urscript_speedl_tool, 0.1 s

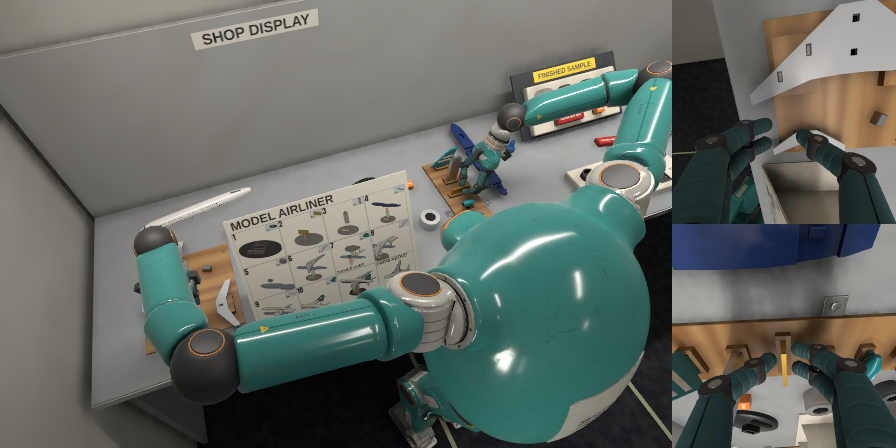R 355 895 810, -31 94 -14, 35 -2 -94, 16, tips 0 -17 145, 12 16 147, -12 16 146. L -342 828 397, 1 100 -6, -18 6 98, 25, tips 0 22 145, 12 -21 147, -12 -21 147. Base. Camera 930, -3 80 60, 100 3 0

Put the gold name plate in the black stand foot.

speedl(in_tool([0.000, 0.000, 0.000, 0.00, 0.00, 0.00]), a=5) # right
rq_move(242) # right
set_thumb([0.000, 0.000, 0.000]) # right
set_index([0.000, 0.000, 0.000]) # right
set_middle([0.000, 0.000, 0.000]) # right
speedl(in_tool([0.000, 0.000, 0.000, 0.00, 0.00, 0.00]), a=5) # left
rq_move(204) # left
set_thumb([0.000, 0.000, 0.000]) # left
set_index([0.000, 0.000, 0.000]) # left
set_middle([0.000, 0.000, 0.000]) # left
set_base([0.000, 0.000, 0.00])
